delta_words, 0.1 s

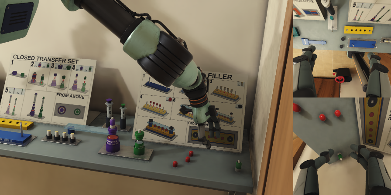R 232 508 1018, 36 93 11, 49 -29 82, 41, tips 0 -29 145, 12 28 147, -12 28 147. L -711 287 1279, 0 100 0, 97 0 -23, 126, tips 0 75 145, 12 -74 147, -12 -74 147. Base. Camera 604, 1 34 94, 100 -2 0

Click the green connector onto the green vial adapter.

R left 1 up 1 near 1 tipaway 0 close 1t500500500i500500500m500500500 L left 2 tipaway 0 B505489500
